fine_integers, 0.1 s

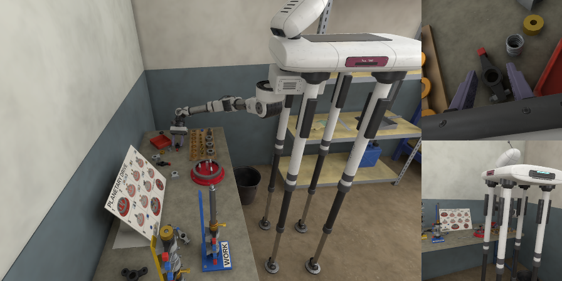R 774 -207 22, 5 71 -71, 100 -7 0, 46. Base. Camera 434 1014 845, 8 -84 -54, -100 -7 -3
77449,-20696,2181,-18291,-17045,-7532,4601,0,0,0

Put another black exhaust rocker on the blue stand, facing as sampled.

77454,-20676,1880,-18296,-17059,-7528,4601,-19,3,0
